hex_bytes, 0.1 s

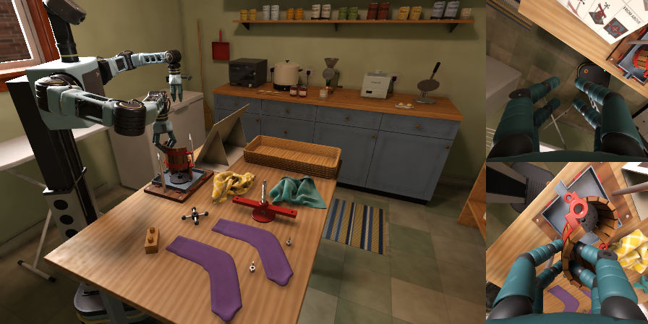R -348 512 1104, 1 100 -2, 89 0 45, 2, tips 19 -9 129, 19 9 130, -19 9 131, -19 -9 131. L -370 396 1521, 0 100 0, 11 0 -99, 20, tips 18 18 131, 19 -18 131, -19 -18 131, -19 18 131. Base. Camera 725, 0 47 88, 100 0 0

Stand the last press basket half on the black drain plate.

80C7F68A2800800800FFF800800800800800800800800800800800800800800800800800800D0C800800800800800800800800800800800800800800800
